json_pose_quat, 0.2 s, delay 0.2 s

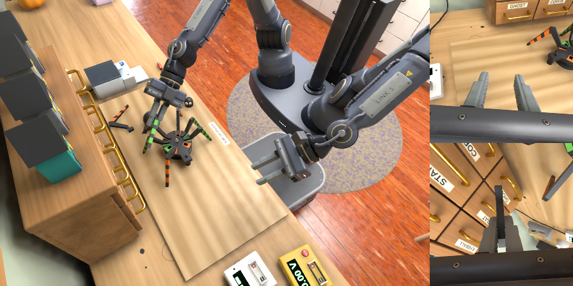R 657 -25 205, 73 44 -53, -69 40 -61, 9. L 486 265 189, 77 -29 -57, -35 -94 0, 36. Base. Camera 769 497 821, -31 -49 -82, -85 53 0
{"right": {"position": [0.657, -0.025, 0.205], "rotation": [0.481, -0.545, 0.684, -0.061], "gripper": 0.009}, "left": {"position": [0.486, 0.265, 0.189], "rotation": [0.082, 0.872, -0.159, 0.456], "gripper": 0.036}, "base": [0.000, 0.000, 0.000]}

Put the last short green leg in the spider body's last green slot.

{"right": {"position": [0.660, -0.027, 0.188], "rotation": [0.381, -0.463, 0.800, -0.019], "gripper": 0.000}, "left": {"position": [0.486, 0.266, 0.189], "rotation": [0.083, 0.872, -0.159, 0.456]}}
